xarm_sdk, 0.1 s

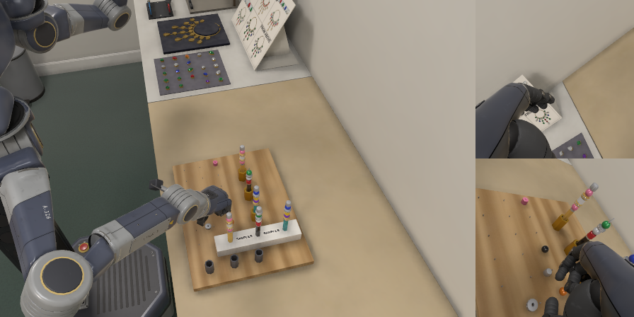R 448 -203 73, 0 4 -100, 74 67 3, 13, tips 17 27 106, 17 67 108, 6 43 74, -10 40 66, -21 39 59. L 506 338 417, 0 0 -100, -100 0 0, 96, tips 15 12 123, 21 -106 124, 4 -106 125, -13 -107 122, -28 -104 102. Base. Camera 390 -814 974, 15 65 -74, 97 -23 -1
right.set_servo_cartesian([447.8, -202.9, 72.6, 178.4, -1.8, 132.3])
right.set_gripper_position(115)
right.move_thumb(16.9, 27.1, 106.2)
right.move_index(17.2, 66.9, 107.7)
right.move_middle(6.4, 43.2, 74.0)
right.move_ring(-10.2, 40.3, 65.9)
right.move_little(-21.1, 38.8, 59.2)
left.set_servo_cartesian([505.5, 338.4, 416.6, 179.8, 0.0, -90.0])
left.set_gripper_position(850)
left.move_thumb(15.1, 12.0, 123.1)
left.move_index(21.1, -105.7, 124.2)
left.move_middle(4.0, -106.2, 125.3)
left.move_ring(-12.5, -106.9, 121.5)
left.move_little(-28.1, -104.4, 102.2)
base.move(0.0, 0.0, 0.0)

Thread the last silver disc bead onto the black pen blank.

right.set_servo_cartesian([437.8, -209.5, 52.1, 178.0, -2.1, 138.3])
right.set_gripper_position(119)
right.move_thumb(16.9, 27.2, 106.1)
right.move_index(17.1, 67.7, 107.4)
right.move_middle(6.4, 43.1, 74.4)
right.move_ring(-10.2, 40.2, 65.5)
right.move_little(-21.5, 38.9, 58.8)
left.set_servo_cartesian([504.9, 337.9, 416.9, 179.9, 0.0, -90.0])
base.move(0.1, 0.1, 0.0)
